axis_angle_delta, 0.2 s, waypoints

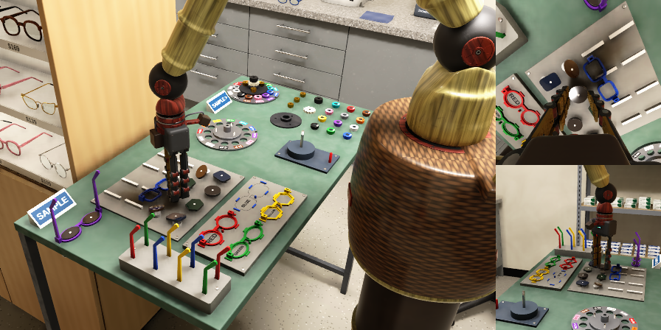R 619 -25 42, -1 1 -100, 58 -82 -1, 40. Base. Camera 378 920 754, 6 -83 -55, -100 -9 3

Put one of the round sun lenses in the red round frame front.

position: -2.8 3.1 0.6; rotation: 0.10 0.03 0.99 7.0; gripper: 3.6
base: 0.0 0.0 0.0
